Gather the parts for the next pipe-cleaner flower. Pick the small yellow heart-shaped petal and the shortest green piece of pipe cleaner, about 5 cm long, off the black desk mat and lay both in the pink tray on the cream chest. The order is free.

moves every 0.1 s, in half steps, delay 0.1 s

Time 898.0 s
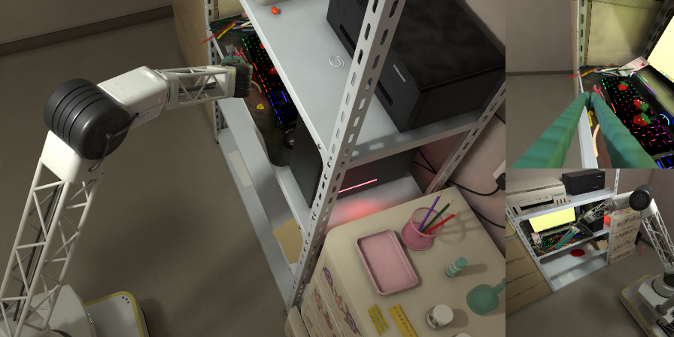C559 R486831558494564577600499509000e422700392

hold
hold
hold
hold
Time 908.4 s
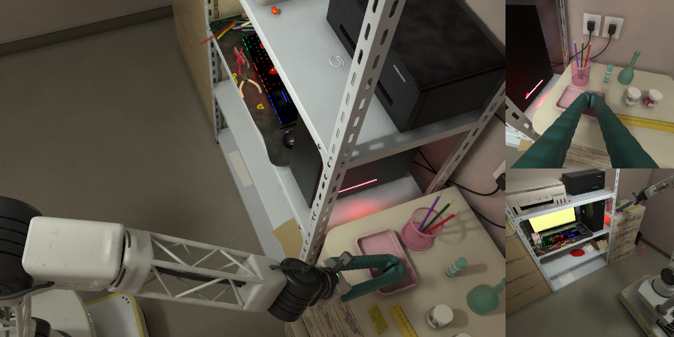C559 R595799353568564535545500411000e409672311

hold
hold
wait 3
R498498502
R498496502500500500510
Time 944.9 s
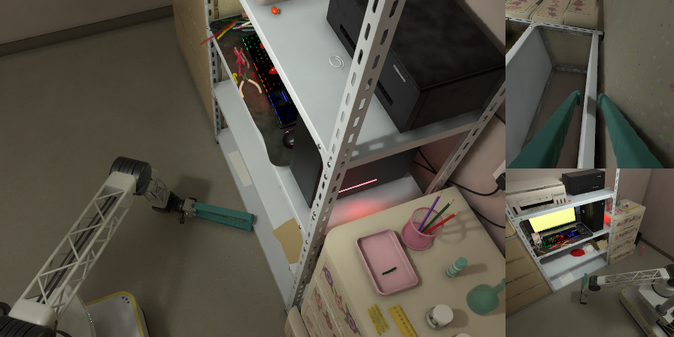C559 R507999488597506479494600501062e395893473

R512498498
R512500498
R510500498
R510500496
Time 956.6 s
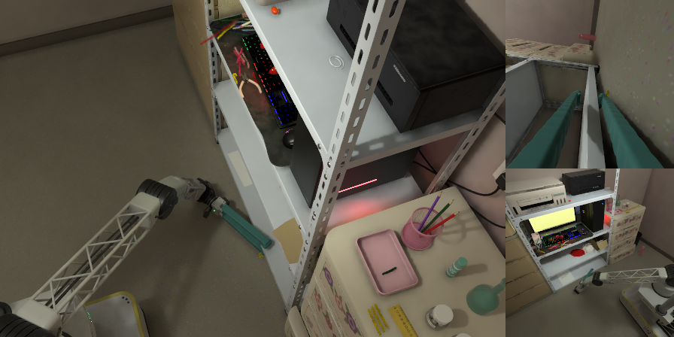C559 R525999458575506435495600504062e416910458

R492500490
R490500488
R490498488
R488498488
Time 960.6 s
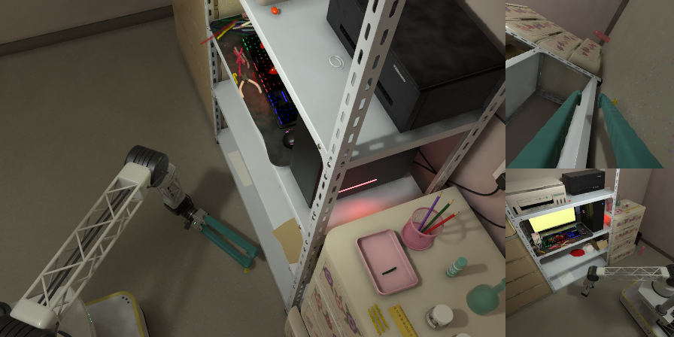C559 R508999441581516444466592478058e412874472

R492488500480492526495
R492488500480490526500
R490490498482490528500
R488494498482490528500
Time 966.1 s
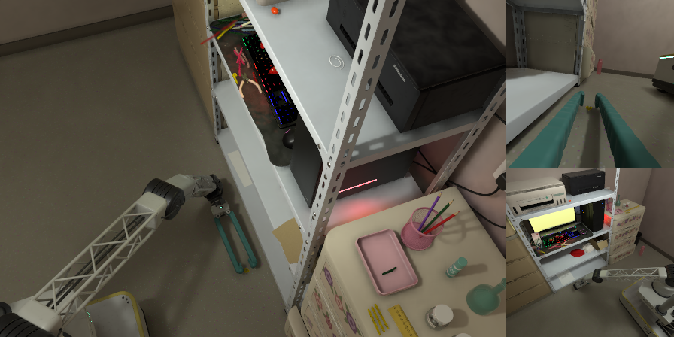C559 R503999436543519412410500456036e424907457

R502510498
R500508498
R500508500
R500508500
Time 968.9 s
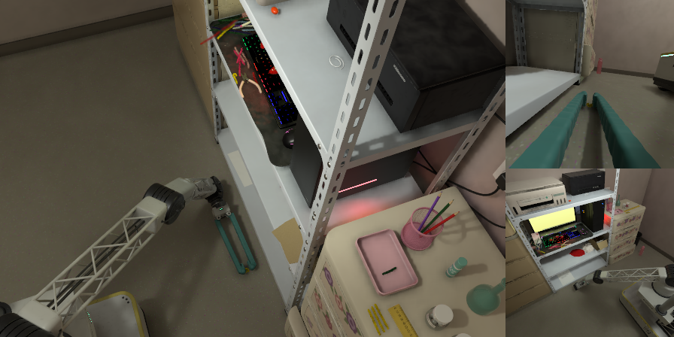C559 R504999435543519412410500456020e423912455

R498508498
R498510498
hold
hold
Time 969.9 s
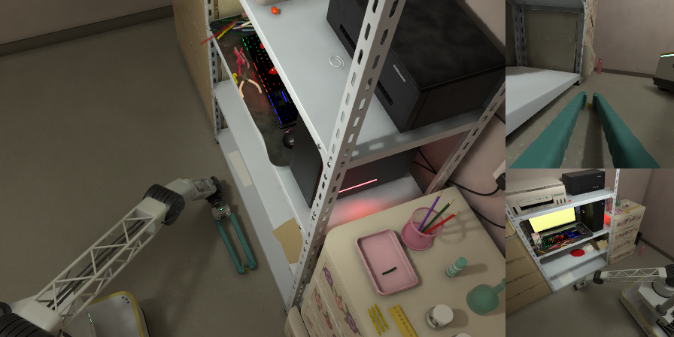C559 R504999435543519412410500456020e423913454

hold
hold
hold
hold
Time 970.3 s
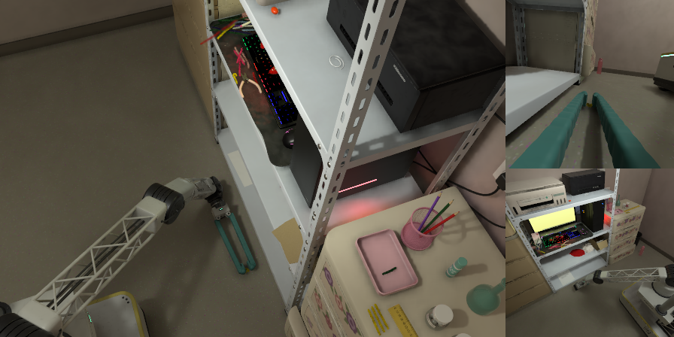C559 R504999435543519412410500456018e423912455

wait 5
R498506500
R498502500
hold
hold
hold
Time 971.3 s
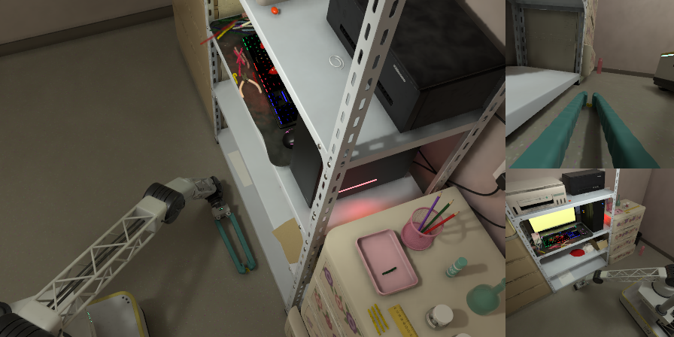C559 R504999435543519412410500456016e423912455

hold
hold
R498502498500500500496
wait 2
R500502500
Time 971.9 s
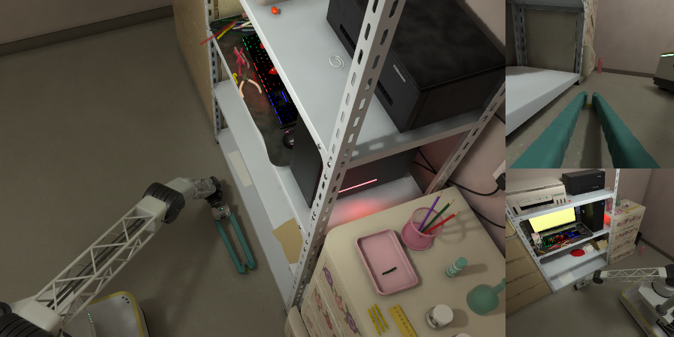C559 R504999435543519412410500456015e423911455

hold
hold
hold
R500500500
hold
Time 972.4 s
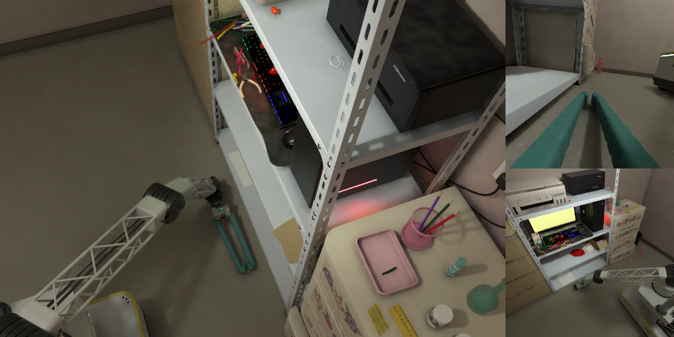C559 R503999435543519412410500456012e423912455

hold
hold
hold
R500496500
R500494500
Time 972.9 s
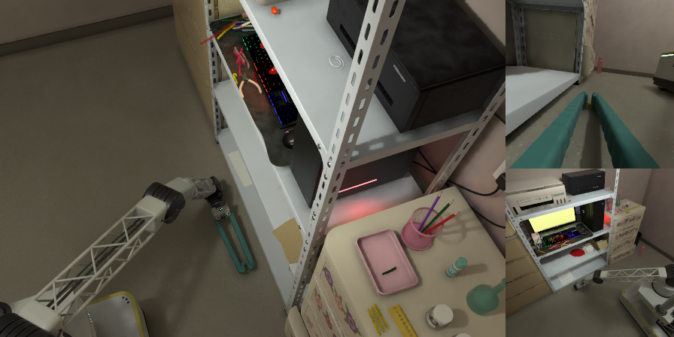C559 R503999435543519412410500456012e423911455

R500488500
R500486500
hold
R500498500
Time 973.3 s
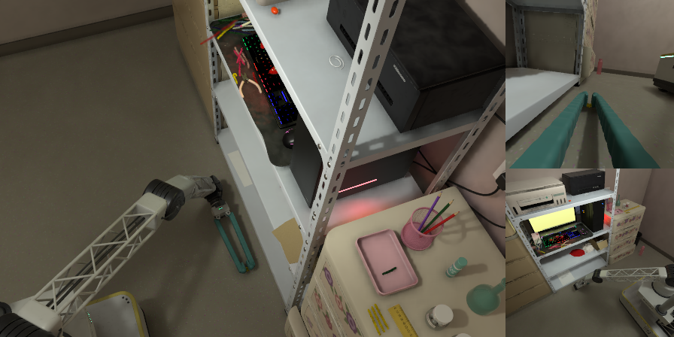C559 R504999435543519412410500456012e424908456

hold
hold
R492500496
R484500492
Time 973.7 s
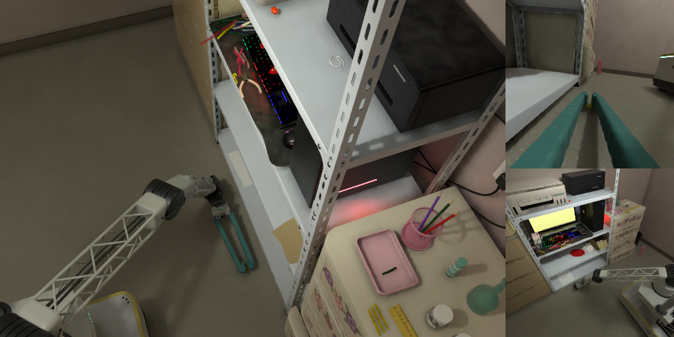C559 R503999435543519412410500456012e424907457

R478498492
R476498492
R474498490
R474500490
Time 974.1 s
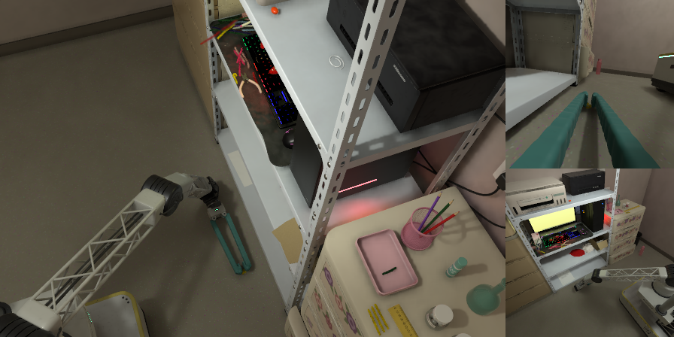C559 R499999433544519412411500455012e422904459

R476500490
R476500490
R476500492
R476498492
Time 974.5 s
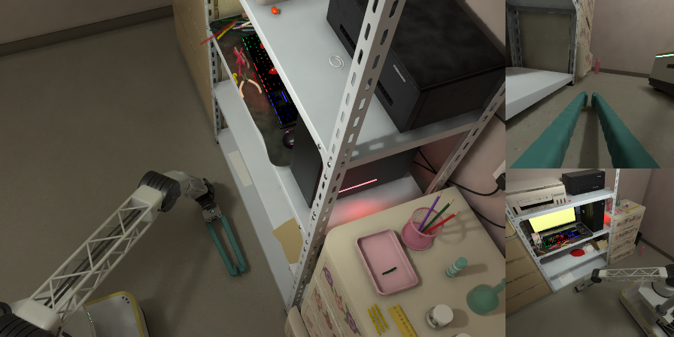C559 R493999431544519412411500455012e420900461

R476500490
R476500490
R474500490
R474498490
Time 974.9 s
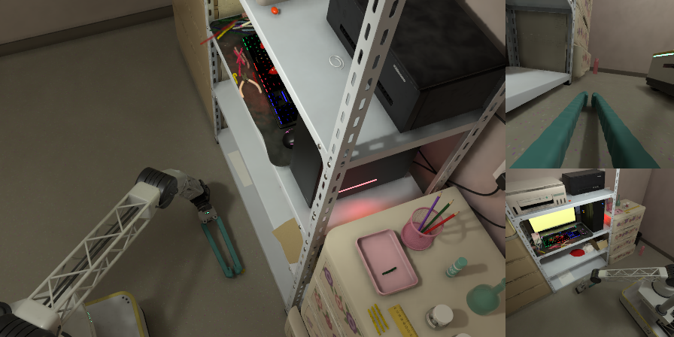C559 R488999429544519412411500455012e418897463

R476500490
R476500492
R476500492
R476498492
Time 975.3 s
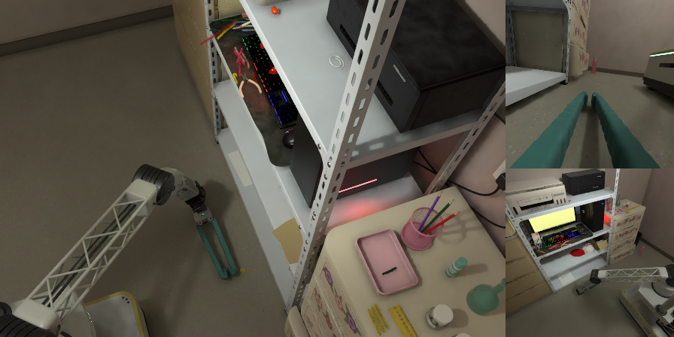C559 R483999427544519412410500455012e416895465

R476498490
R476500490
R474500488
R476500490
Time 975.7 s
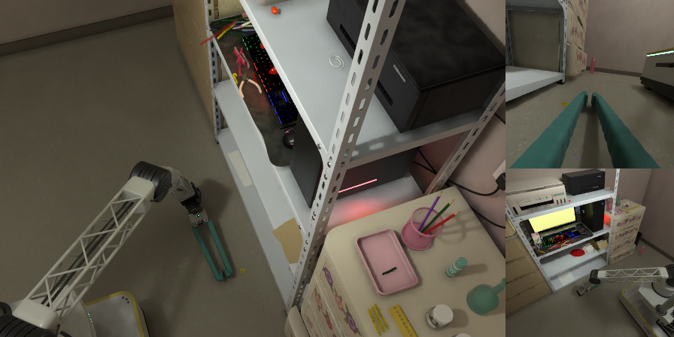C559 R478999425544519412410500456012e413893467

R478500492
R480500492
R488498496
hold
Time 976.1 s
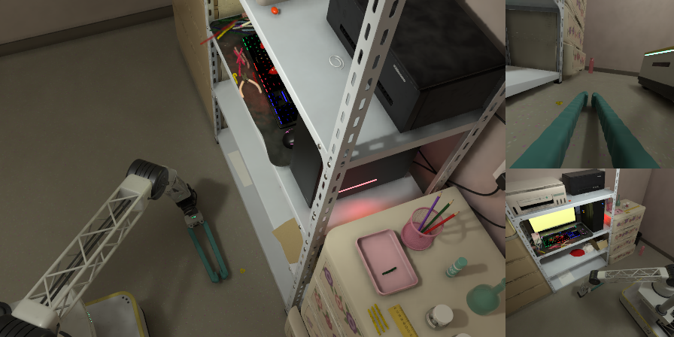C559 R474999424544519412410500455012e410891468

hold
hold
R504494502496486498504
R508488504492472496507
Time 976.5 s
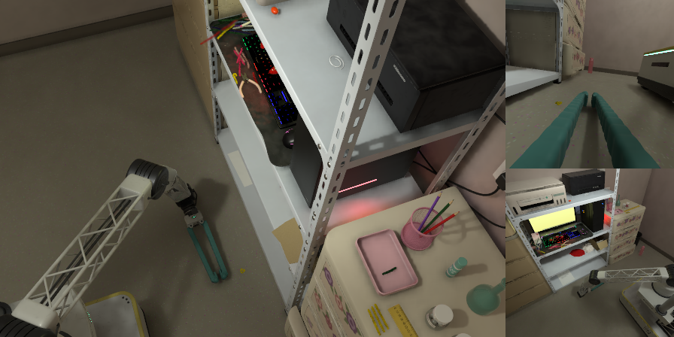C559 R474999423544519412411500455012e411891468

R510486508490464496500
R510486510492464498510
R510484508492464500500
R510484508492464500505
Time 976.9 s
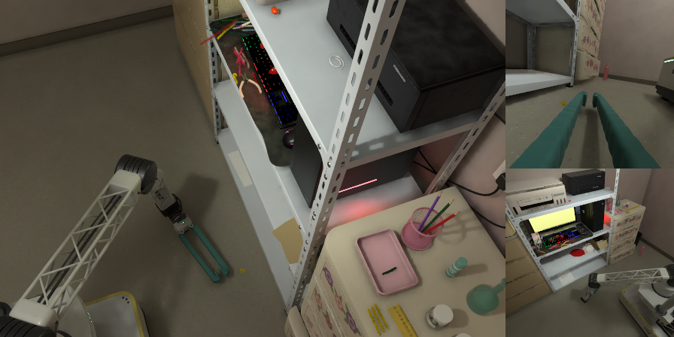C559 R476999425565513425424499434022e400889472

R512486508492464502500
R514488510492464504504
R514488510492466508500
R516488512494466510500
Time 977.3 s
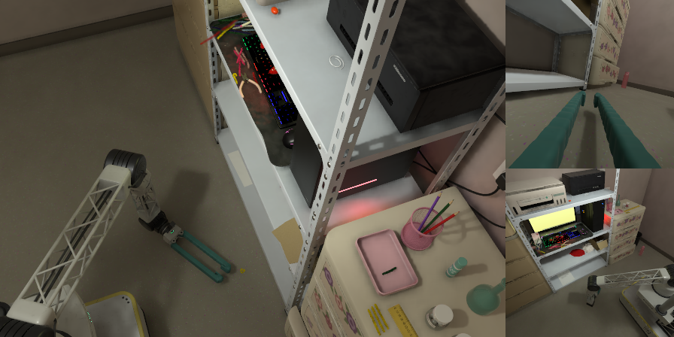C559 R478999426582510444445493417030e391885476

R520490512496468512500
R520494512496468516503
R522496514498470518500
R524500514500472522500
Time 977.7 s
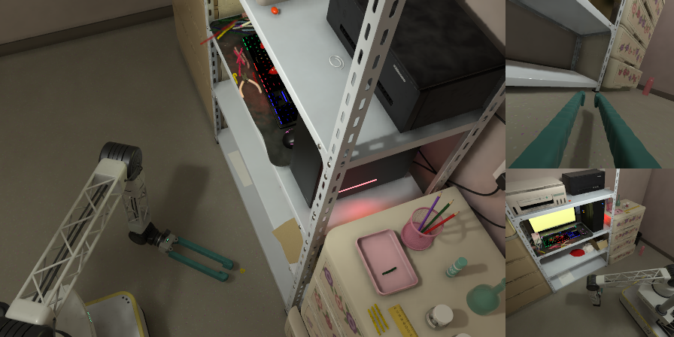C559 R482999429592516463465486407033e388877479

R526504514504476524500
R526506514506478528504
R526508514508482530500
R526510514512484532500
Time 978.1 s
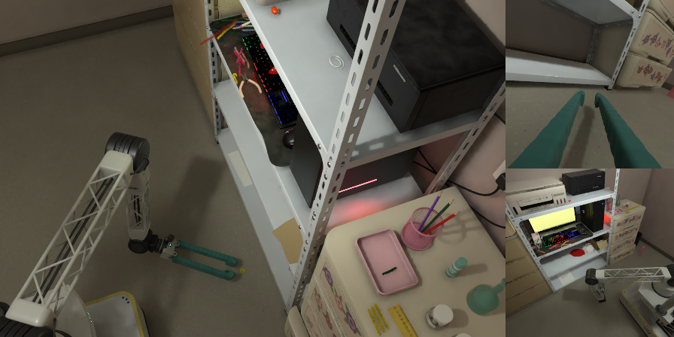C559 R487999432593532482486484402037e397863479

R526510512514488532500
R524508512516490532504
R524508514516492532500
R522508512516494530500
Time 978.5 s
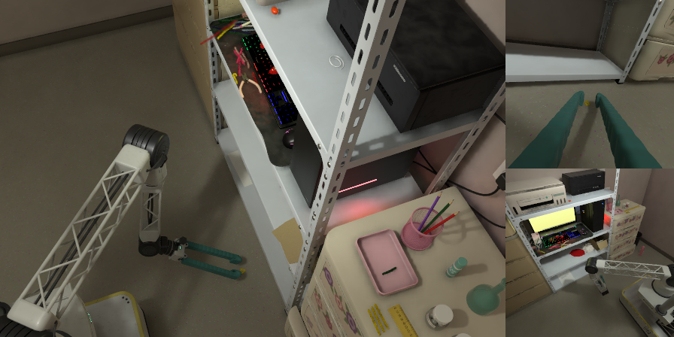C559 R493999435583555496499494400041e417845474

R514504506510498520500
hold
hold
R500500500
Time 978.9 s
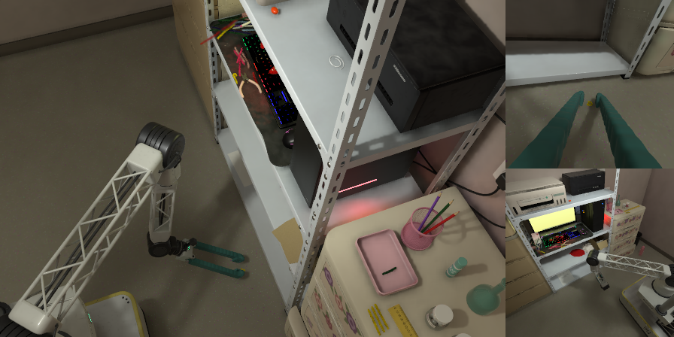C559 R495999436577564501501500400041e431834468

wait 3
R500500500
hold
hold
R498500500
hold
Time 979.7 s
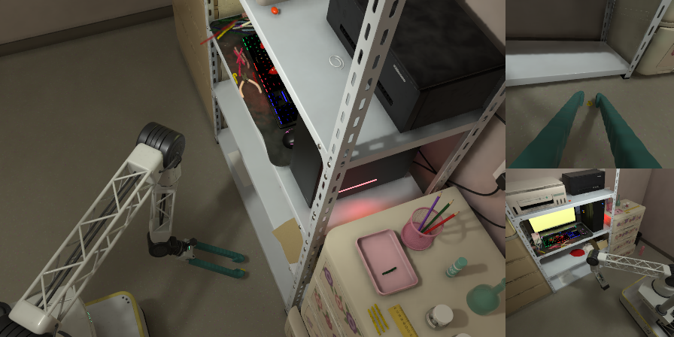C559 R496999436576564501501500400041e431834468

hold
hold
R502500500500496500497
R506504500498488500500
R508508500498482500494
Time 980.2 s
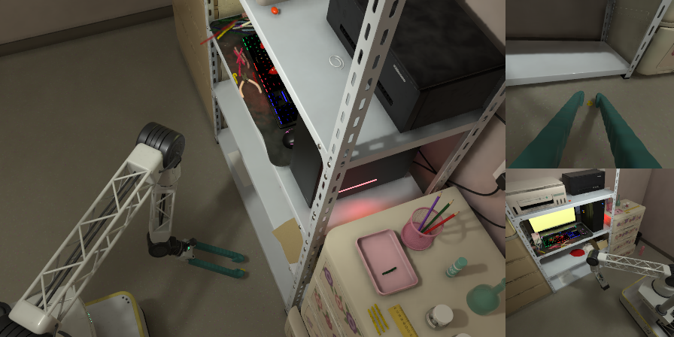C559 R495999436576564501502500400041e431835467

R508508500498482500500
R506506500500484498500
R506508500500484500500
R506508498502482500495
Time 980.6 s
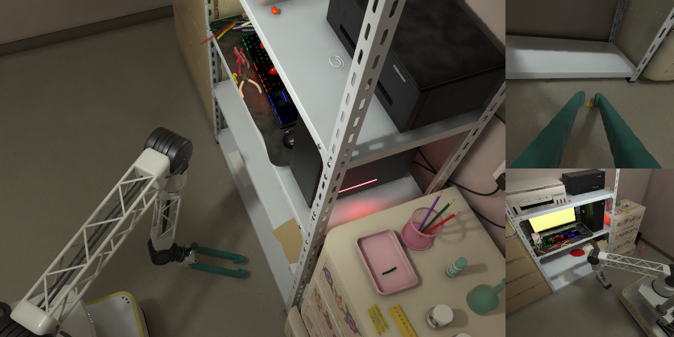C559 R497999436576565508513498401035e438838464

R508508500502484500500
R506508500502484500496
R506508500504484500500
R504508500504488500500
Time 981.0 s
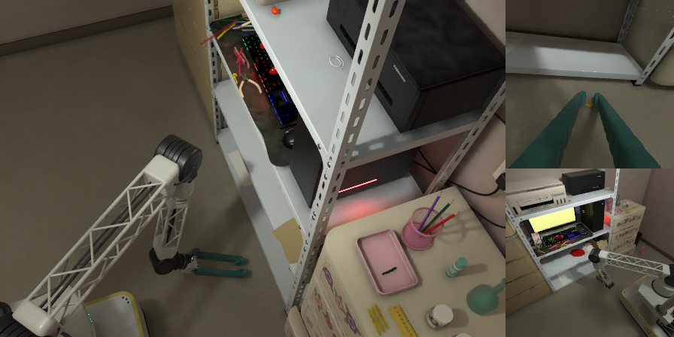C559 R498999436574565518525498403026e446842459

R504508500504492500500
R502508502502496500500
R500508500
R500506500
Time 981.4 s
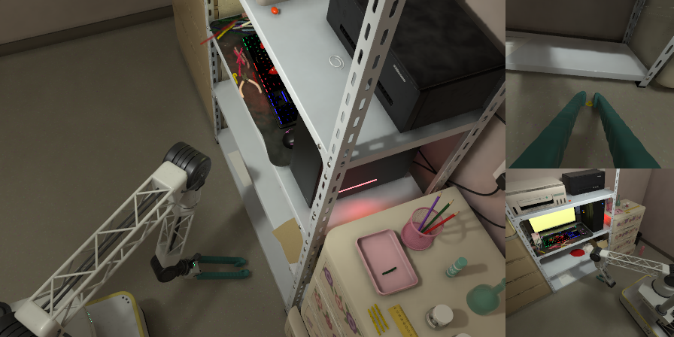C559 R499999436573564523531500405026e452846455

R502506500
R502508500
R500500500
hold
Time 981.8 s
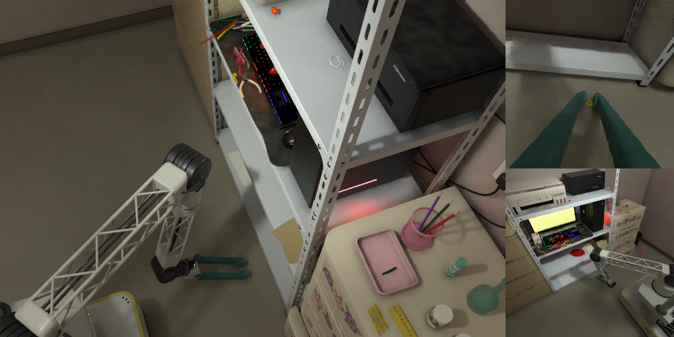C559 R499999436573564524531500405026e452847455

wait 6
R502500500500500500490
hold
R500500500500500500489
R500500500
hold
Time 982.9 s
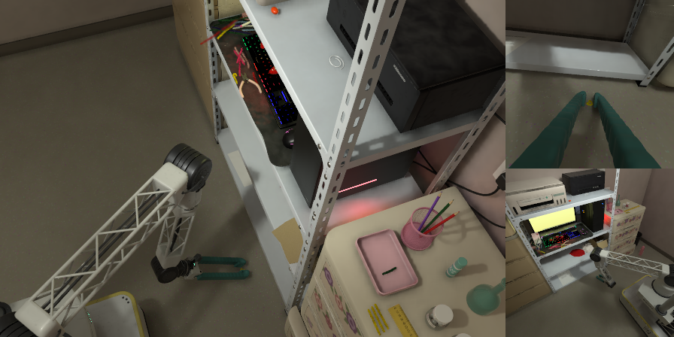C559 R499999436573564524531500405025e452847455

hold
hold
hold
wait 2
R524462510
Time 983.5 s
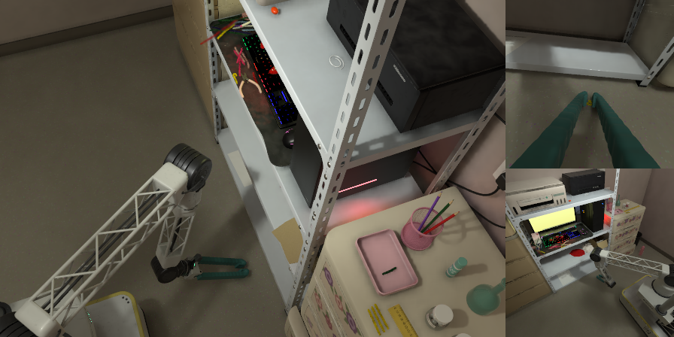C559 R499999436573564524531500405015e452847455

R550424519
R568410527
R576424529
R590444533
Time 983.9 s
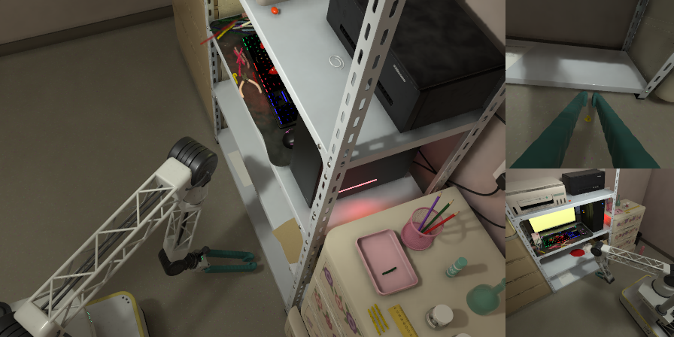C559 R510999440573564524531500405015e458832451

R599464537
R591488535
R572504527
R546514517
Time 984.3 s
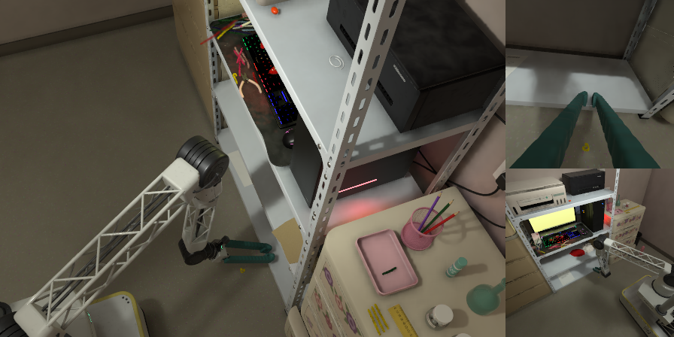C559 R529999447573565523530500405015e467818442

R524514510
R508510504
hold
hold
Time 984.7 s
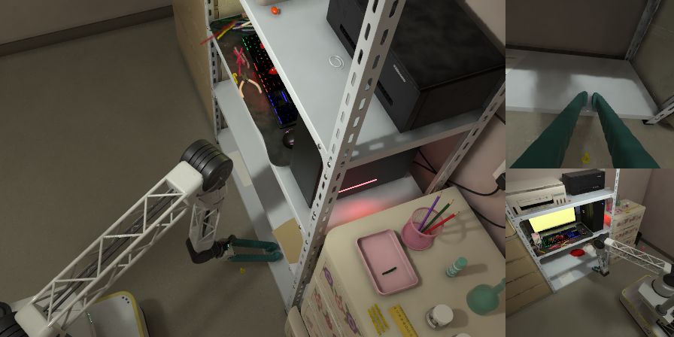C559 R534999449573564523531500405015e470819440

R490490496500500500504
R476482490500500500510
R456482485
R440494477500500500520
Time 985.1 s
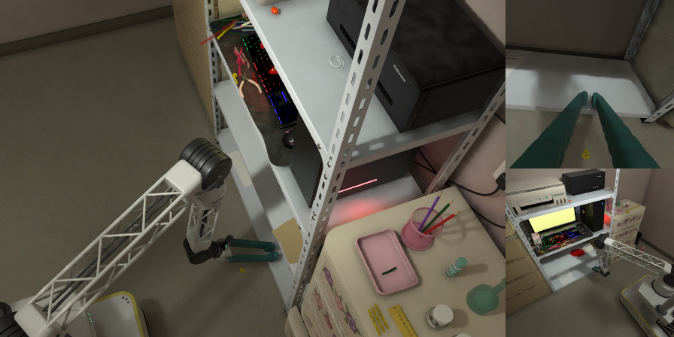C559 R530999448573564524531500405015e470818440

R422504469
R409516465500500498515
R410534467
R416552469
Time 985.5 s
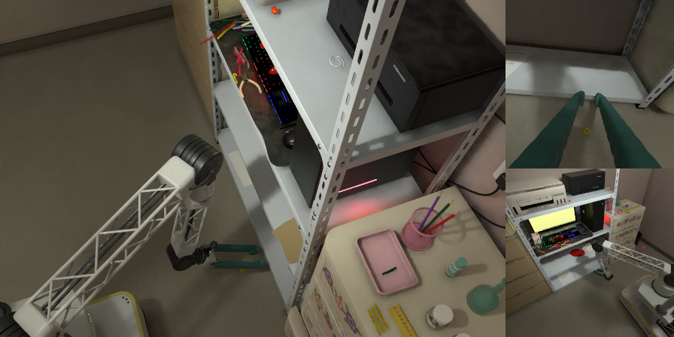C559 R513999441573564524531500405036e463822446

R430556473
R442552479
R460542485
R472528488
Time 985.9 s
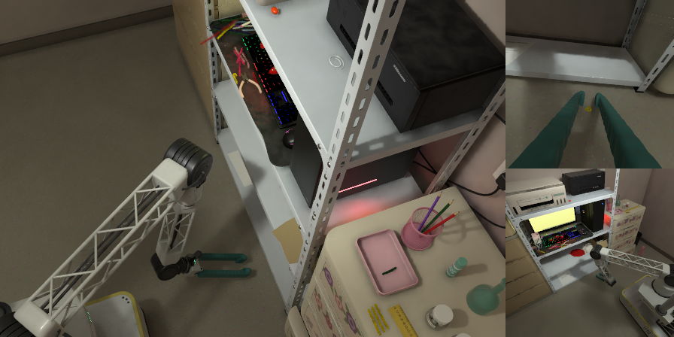C559 R501999437573564524531500405036e454839454

R486514494
hold
hold
hold
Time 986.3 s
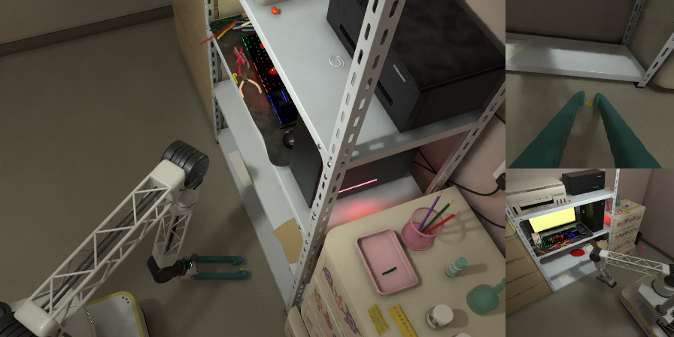C559 R497999435573564524531500405036e450845457

R506506502500500502494
R510514504500498502490
R510516504
R508514502500498500500
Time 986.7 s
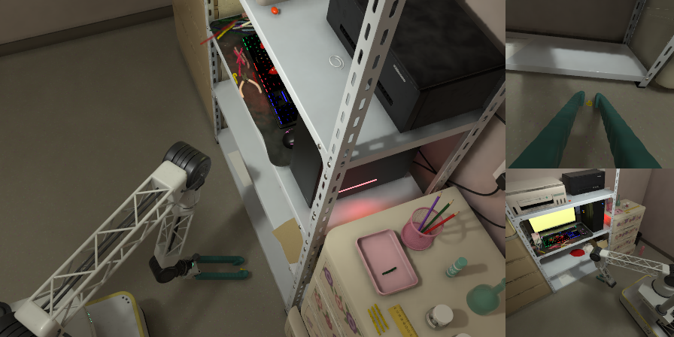C559 R498999436573564524532500405036e452845455

R506512500
R502510500
R500506502
hold
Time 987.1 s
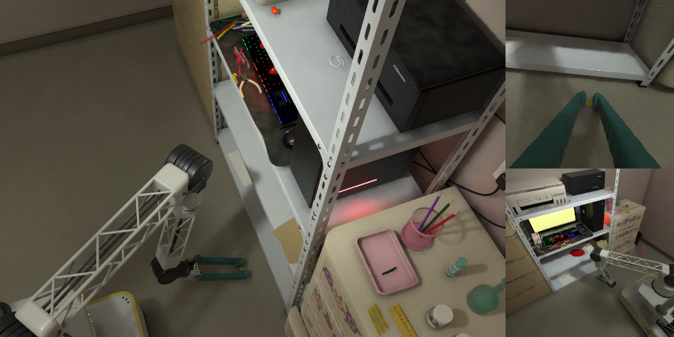C559 R499999436573564525532500405026e453847454

R500502500500500500490
R500502500500500500490
R500502500500500500490
hold
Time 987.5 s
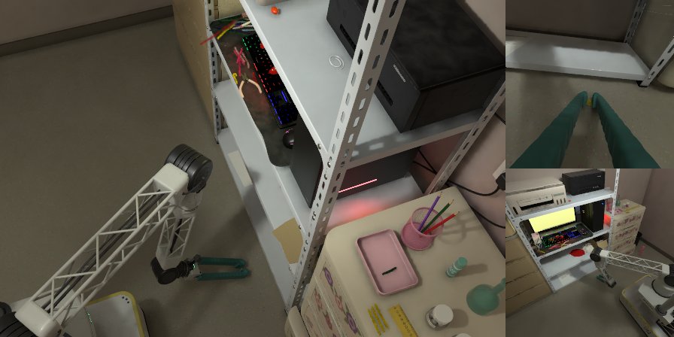C559 R499999436572564525532500405015e453848455

R502502500500500500497
hold
hold
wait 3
R506500508500510500500
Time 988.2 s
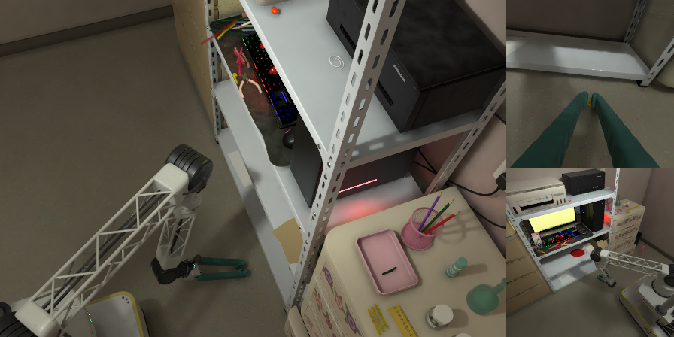C559 R499999436572564525532500405012e453847454

R512500514500522500500
R518502518500530498500
R518500518498534500500
R516500518498536500500
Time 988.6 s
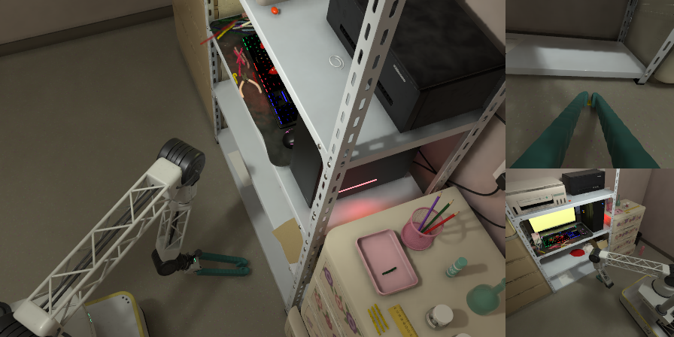C559 R500999438574564518523500403011e445844460

R518502520498538500500
R516500522500536500500
R516500520500536502500
R514500520500532502500
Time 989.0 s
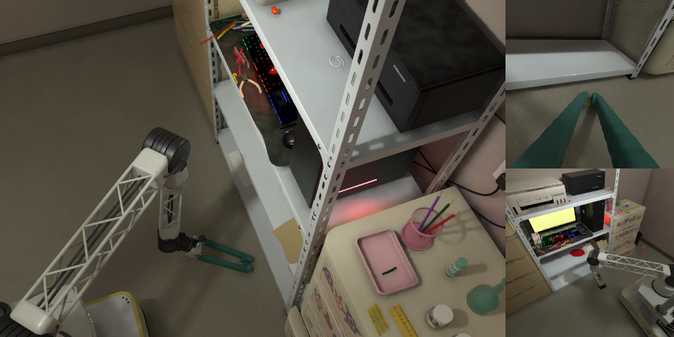C559 R505999442577564496495500400011e434838466

R514500518500530502500
R512500516500528500500
R512502514500528500500
R512500514500526500500
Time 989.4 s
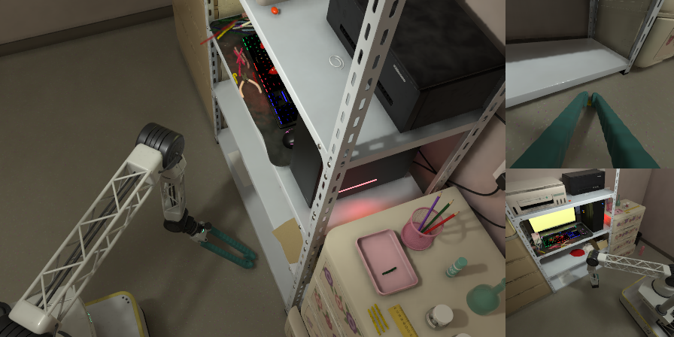C559 R507999445574564479473500404011e430836468

R512500514500524500500
R512500514500522500500
R510502512500520500500
R506500506502512500500
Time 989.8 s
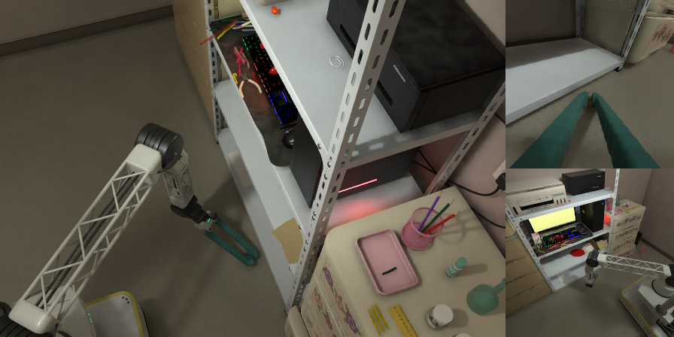C559 R509999448569564466456499410011e429837468

hold
hold
hold
R500458500
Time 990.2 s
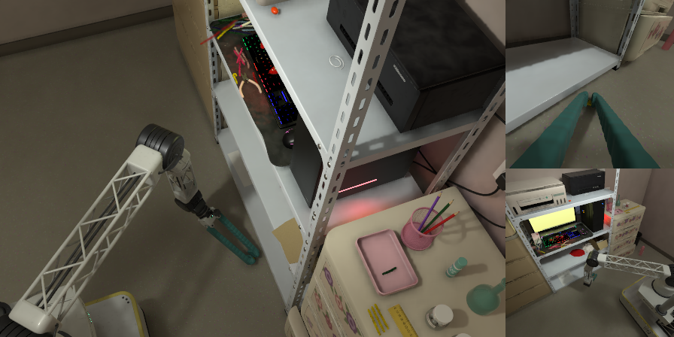C559 R510999449567564463451500413011e430837468

R500416500
R508398504500500500503
R520416506498502502503
R534448512498502500503
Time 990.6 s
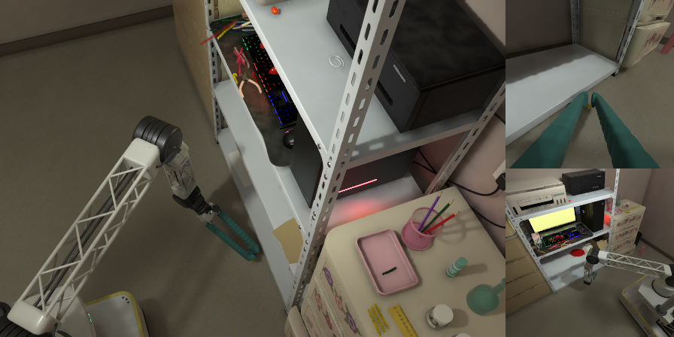C559 R511999450567564464452501412011e430824467

R526480510498502500503
hold
R502498500
hold
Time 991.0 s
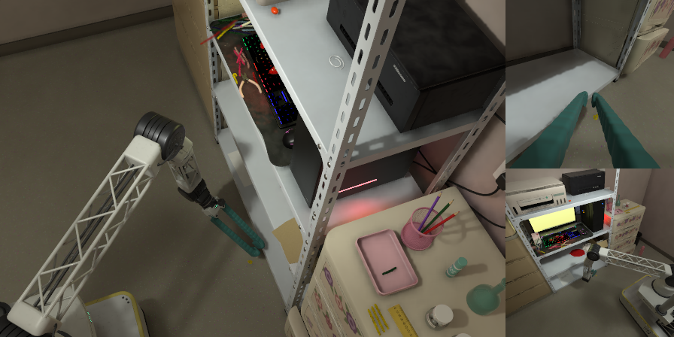C559 R515999451566565463451500413014e433818465

R500500500500500500500
hold
hold
hold
